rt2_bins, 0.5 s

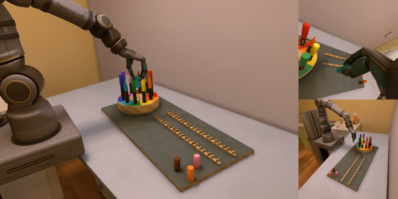R 428 -15 209, 0 -1 -100, 83 -56 1, 10, tips 13 26 105, 18 48 105, 3 48 106. Base. Camera 63 -745 474, 44 80 -40, 86 -51 -7

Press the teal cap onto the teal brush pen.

0 129 206 138 128 128 190 255 128 128 128 128 128 128 128 128 128 128 128 128
